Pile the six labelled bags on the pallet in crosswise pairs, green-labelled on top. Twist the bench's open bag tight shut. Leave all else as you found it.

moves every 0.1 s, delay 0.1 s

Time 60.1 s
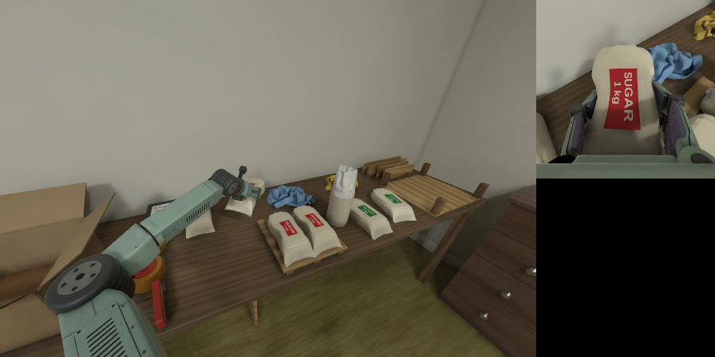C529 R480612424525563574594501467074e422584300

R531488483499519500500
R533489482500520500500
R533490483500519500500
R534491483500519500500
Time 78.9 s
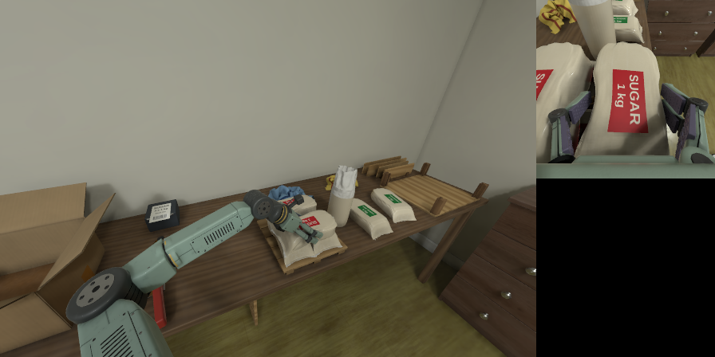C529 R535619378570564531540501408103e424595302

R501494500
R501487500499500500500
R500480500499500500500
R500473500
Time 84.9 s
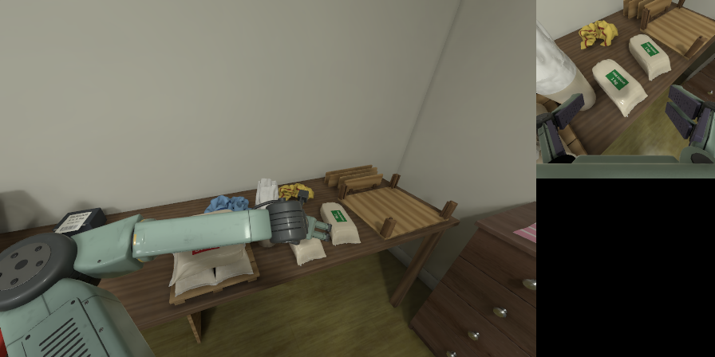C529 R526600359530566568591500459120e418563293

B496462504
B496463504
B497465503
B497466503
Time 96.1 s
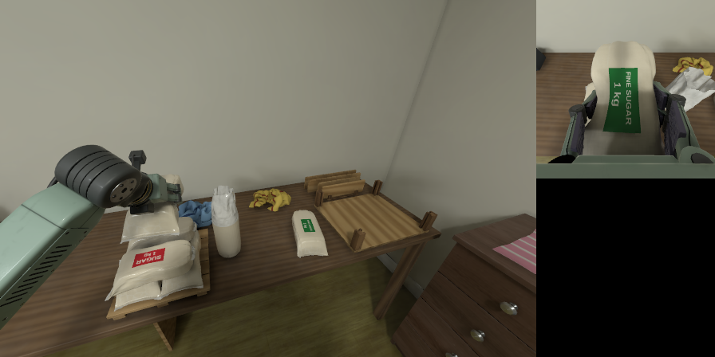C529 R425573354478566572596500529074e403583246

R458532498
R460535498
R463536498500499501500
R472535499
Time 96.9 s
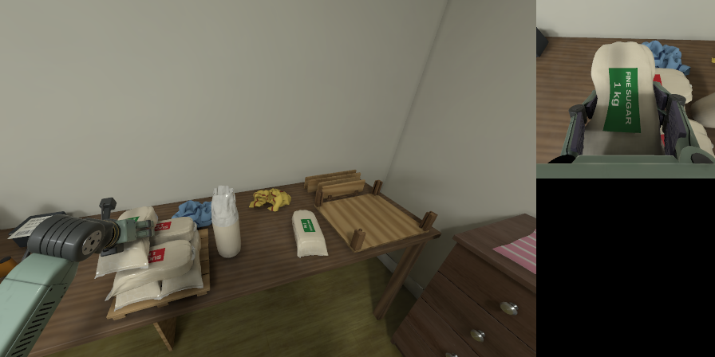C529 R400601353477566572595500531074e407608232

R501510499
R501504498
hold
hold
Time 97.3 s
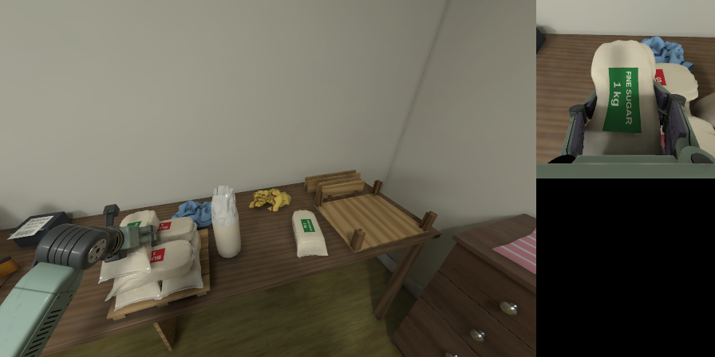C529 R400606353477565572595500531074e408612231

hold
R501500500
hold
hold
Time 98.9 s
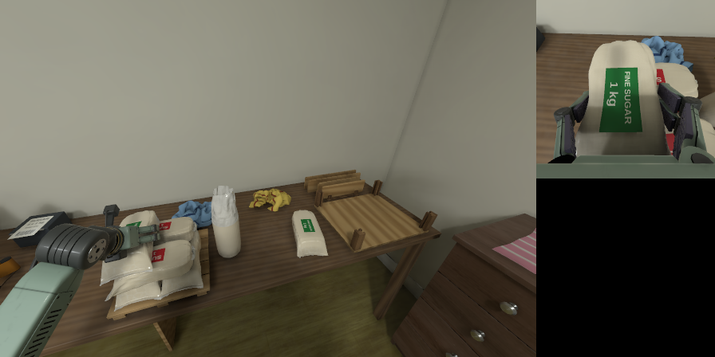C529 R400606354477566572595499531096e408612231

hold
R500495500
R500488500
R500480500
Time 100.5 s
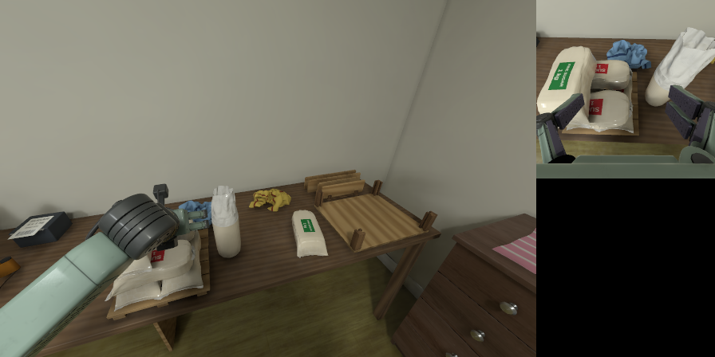C529 R439587345476566571595500532120e403590241

R555508507499502500500
R553510509499502500500
R552511511500502500500
R551512514500502500500e514476552
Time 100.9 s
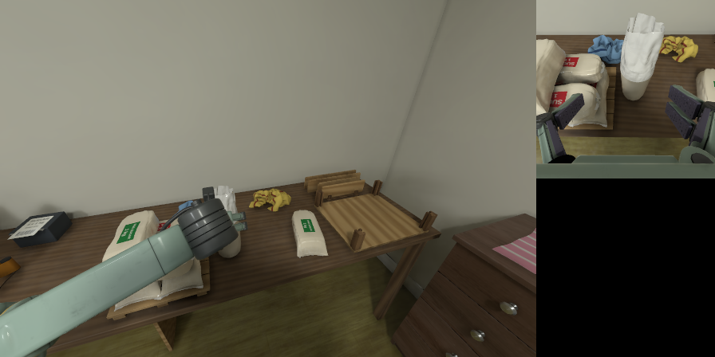C529 R466591348477566572596501529120e404581261

R551513516500503500500e519468548
R551515518500503499500e524473549
R549515520500503499500e528484551
R546517521500503500500e530494550
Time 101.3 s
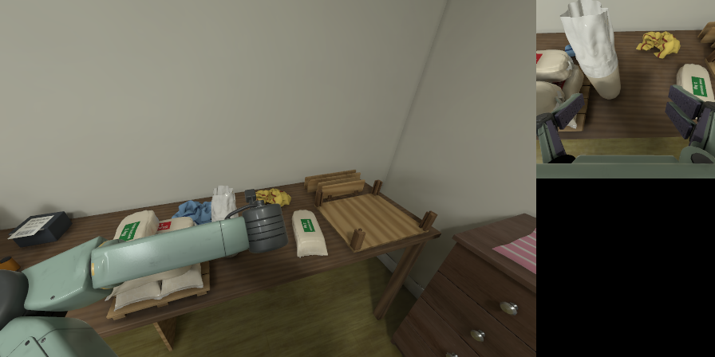C529 R488597356480566572596501526120e413569283

R546518523500504500500
R545518525500504499500
R544519526500504499500
R542521527501505500500
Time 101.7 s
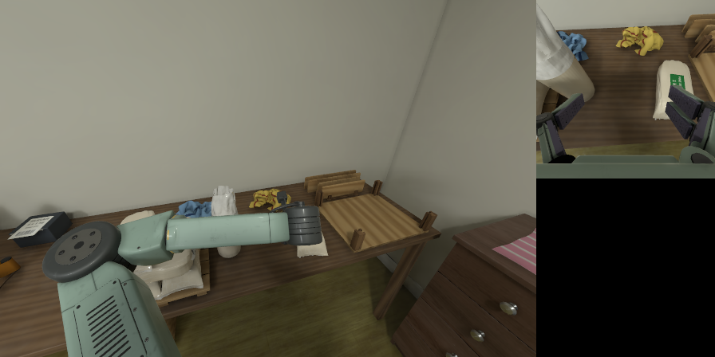C529 R508605366483566573598501522120e427567304

R540522529501505500500
R539522530500505499500
R538524531500506499500
R534525530501506500500
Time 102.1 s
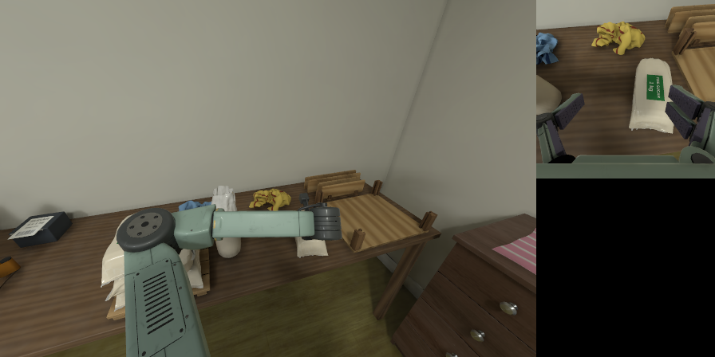C529 R526614379488566574599501515120e442571318

R530524529501506500500
R524522525501506499500
R516518518501505499500
R510514512
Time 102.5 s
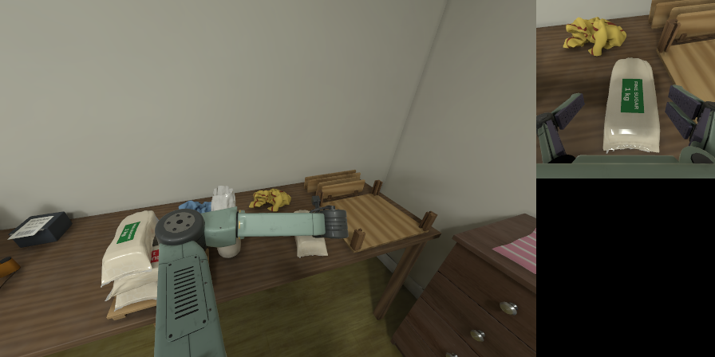C529 R538624390493565576600501508120e453577325

R507511509500502500500
R503509505
hold
R499501500
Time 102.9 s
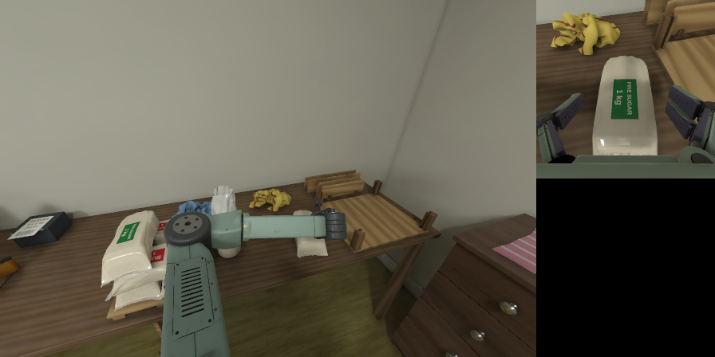C529 R540629393495565576600501506120e455580327

hold
hold
R499507503500500499500
R498514505
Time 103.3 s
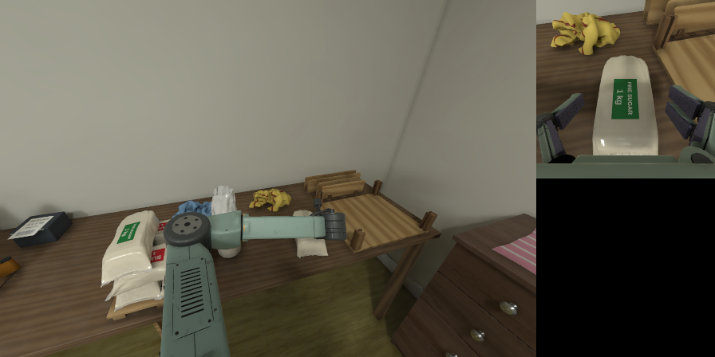C529 R540629393495565576600501506120e455580327

R498521508
R498523509
R499521508
R499516507
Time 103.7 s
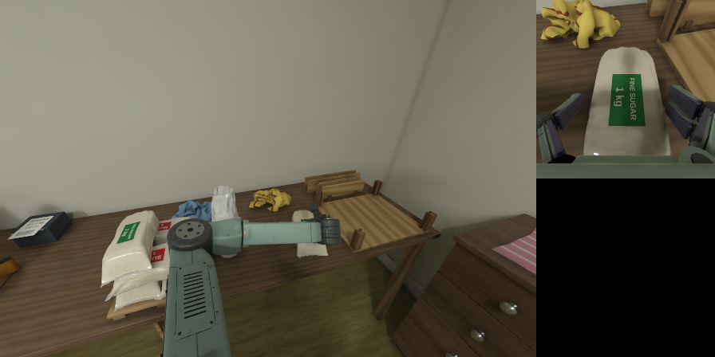C529 R539638397496565576600500506120e455585327

R500513505
R500510504e503503501
R500506502e500500500
hold
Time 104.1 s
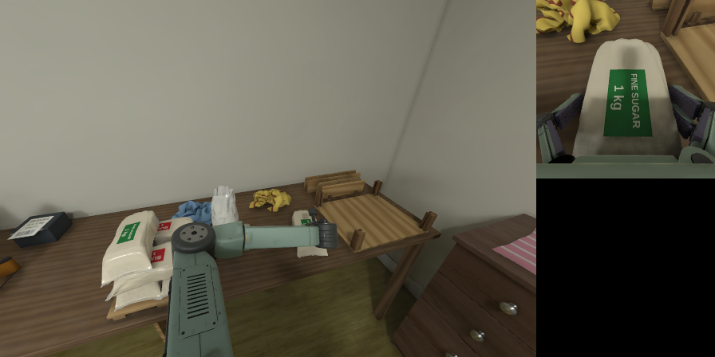C529 R539644399496565576600500506120e456589327

hold
R500501500500500500460
R500501500500500500460
R500500500500500500460
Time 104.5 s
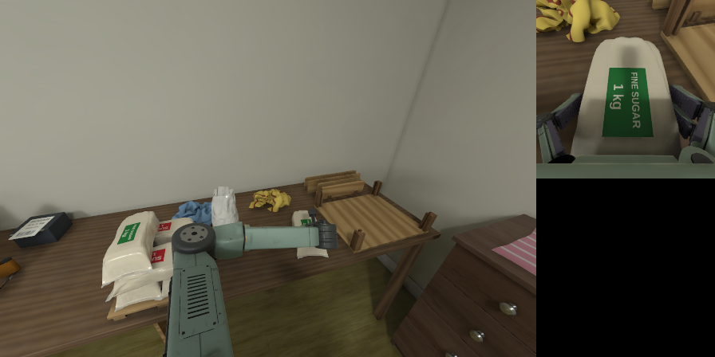C529 R539644399496565576600500506119e456589327

R500500500501500500460
R499501501501500500462
hold
hold
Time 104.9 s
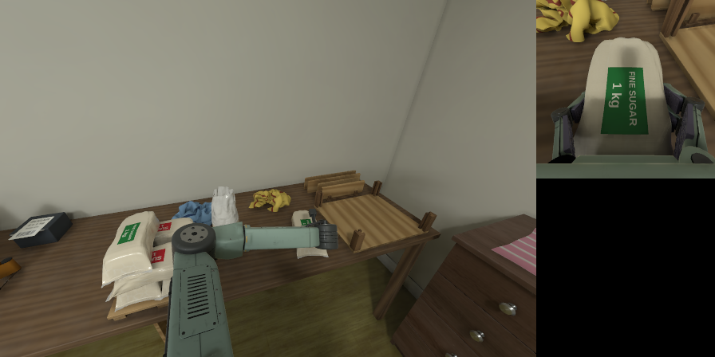C529 R539644399496565576600499506097e456589327

hold
hold
R498503502
hold
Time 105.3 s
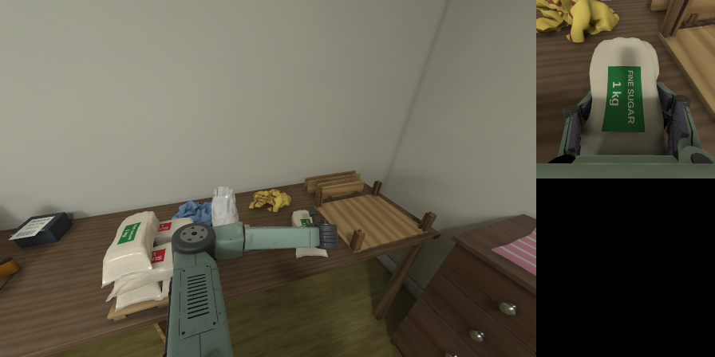C529 R540643399496565576600499506081e456589327

hold
hold
hold
R498503503500500501492
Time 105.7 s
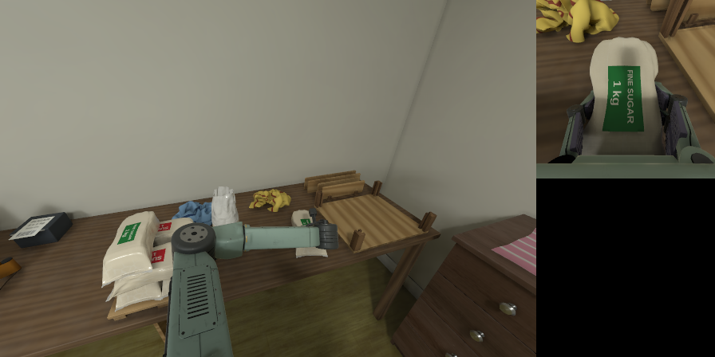C529 R540643399496565576600499506077e456589327

R498499503
R498494503
R498488503
R498481502
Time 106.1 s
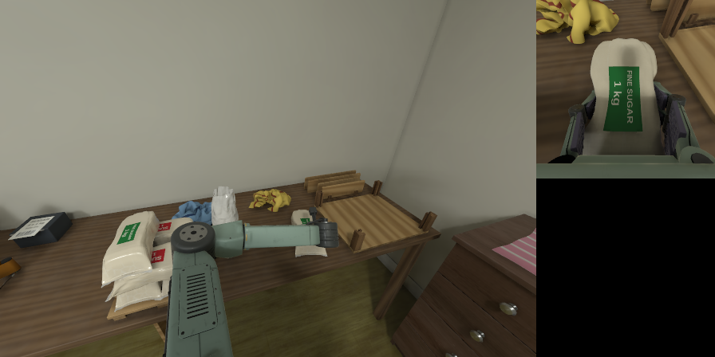C529 R539642399496565575600500505074e456588327

R499473500
R500468499501500500506
R499468497
R499475497
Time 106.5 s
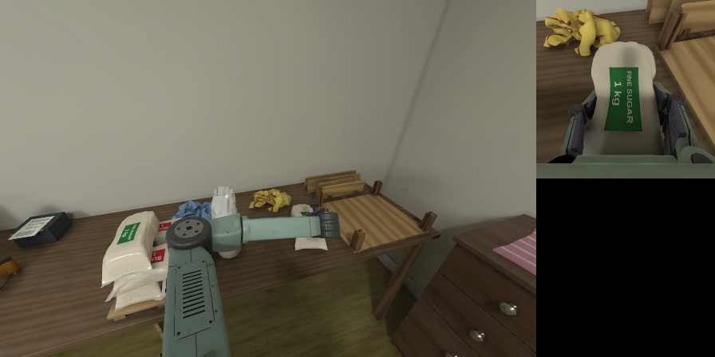C529 R539632399496565576600500506074e455584327

R499485498
Re501496500
hold
hold
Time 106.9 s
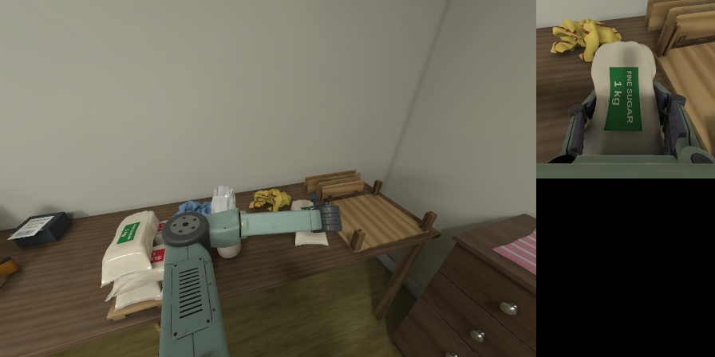C529 R538627398496565576600500506074e455580326

hold
hold
hold
hold
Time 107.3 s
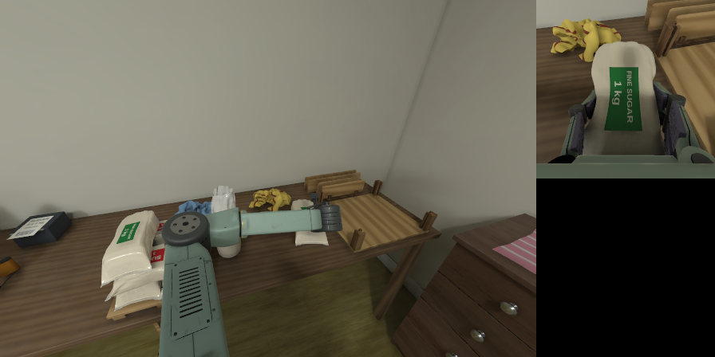C529 R539627398496565576600500506074e455580326

hold
hold
R498487497
R496475495
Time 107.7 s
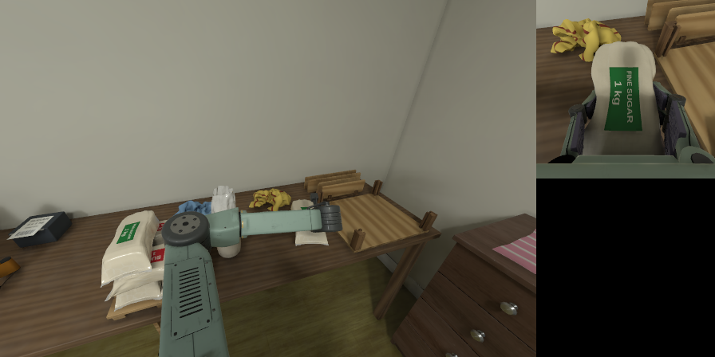C529 R538626398496565576600500506074e455580326

R492461492500501500500e490479493
R488453489e487474490
R483449486e482473486
R479449485500501500500e479475483
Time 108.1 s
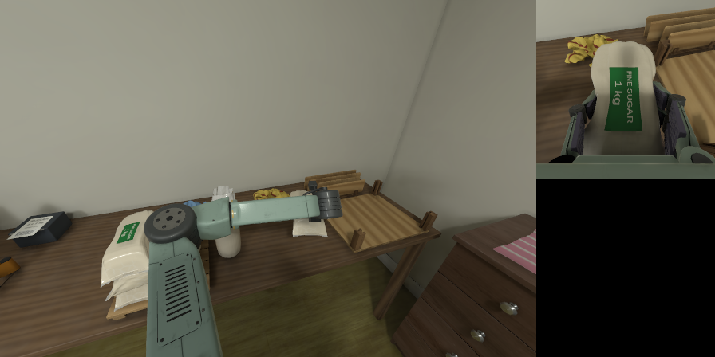C529 R534610395497565576600499505074e450572323

R476452484e478478481
R474454483e477479479
R471455482e476483477
R468457482e475484474
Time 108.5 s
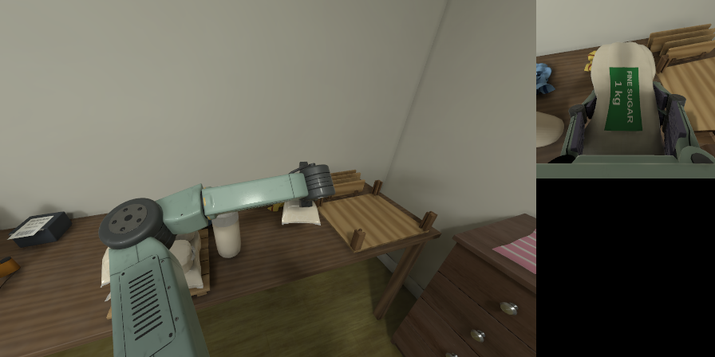C529 R524590388498565576600499503074e441563315

R465460482500499500500e474487472
R464462483e474490471
R461464483500499500500e475493470
R459466482500498500500e476495469
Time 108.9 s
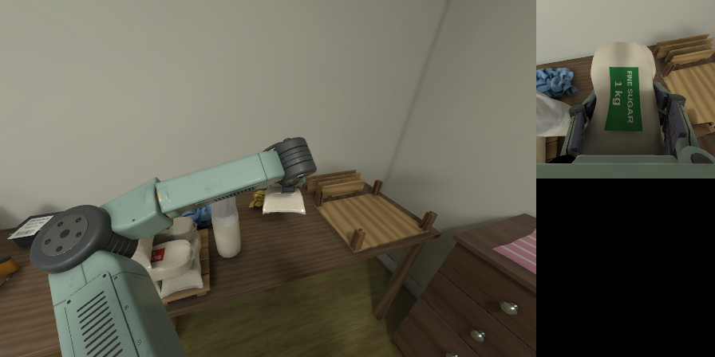C529 R509574380498565576600499504074e430557303

R456468482e477498468
R456471483500498500500
R452474484500497500500
R451477484500497500500
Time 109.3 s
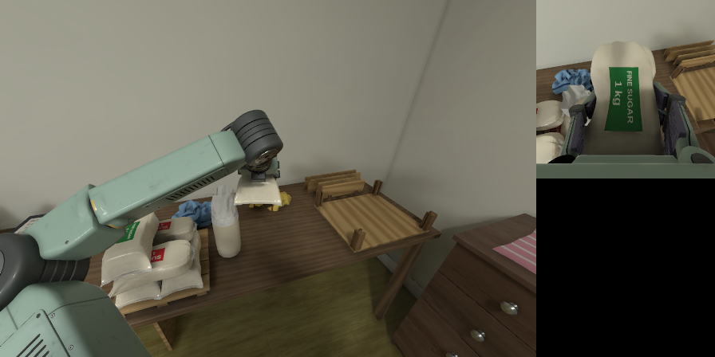C529 R490561373496565576600499506074e420557290

R451481485500497500500
R449483485500496500500
R448487485499496500500
R447491486499496500500
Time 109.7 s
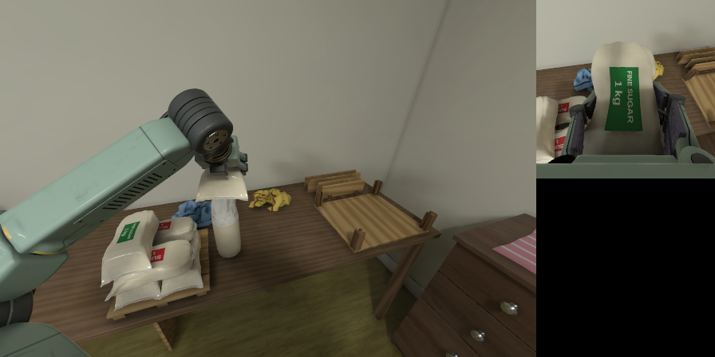C529 R468555366493566575599498511074e412560275

R447497487500495501500
R447503489500494501500e489520474
R450510490500494500500e490525476
R452518492500494500500e492524475
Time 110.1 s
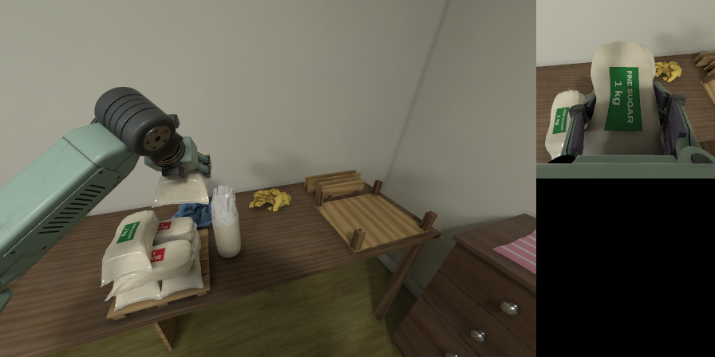C529 R448555362488566574599499517074e406568263

R458527495500494501500
R465535497500494501500
R476544500500495501500
R486549501500496501500
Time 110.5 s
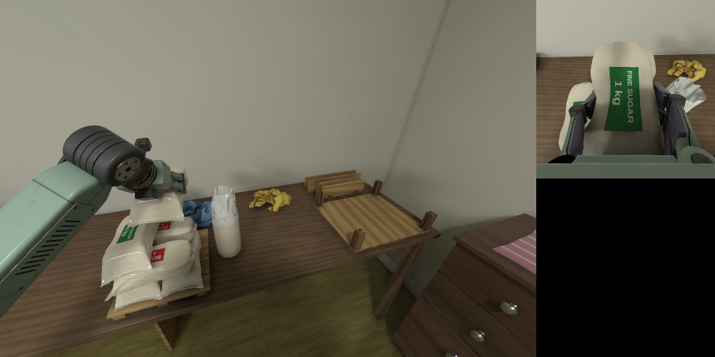C529 R429567360482567572597499525074e403579253

R497550503500497501500
R503549503500497500500
R505545502
R504537500
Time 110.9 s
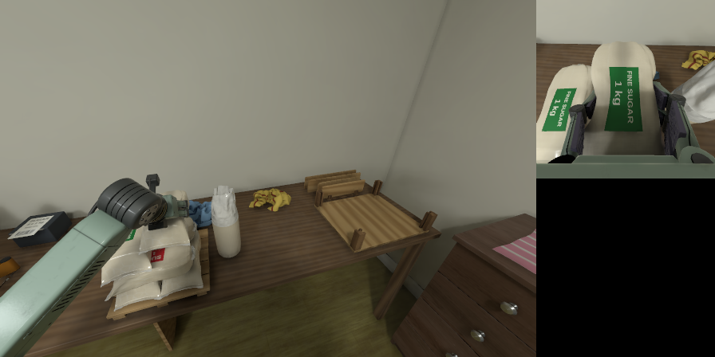C529 R426592361477567571595500531074e403594248

R502528499
R501518498
R501513498
R501510499
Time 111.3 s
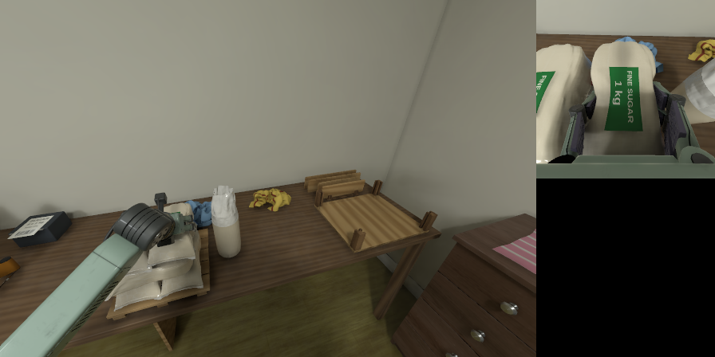C529 R427605361478567571595500531074e405603245

R500504499
R500500499
hold
hold
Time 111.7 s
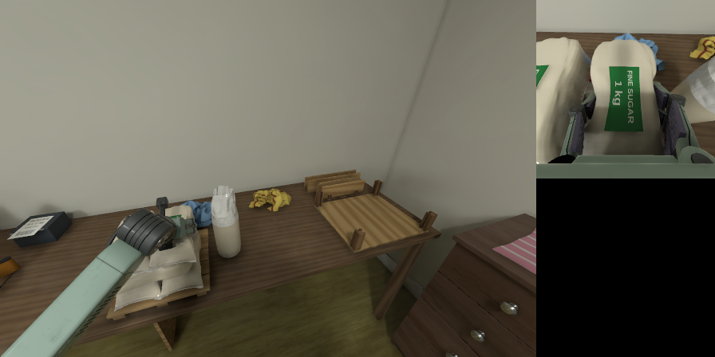C529 R427607362477567571595500531074e405605244

hold
hold
hold
hold
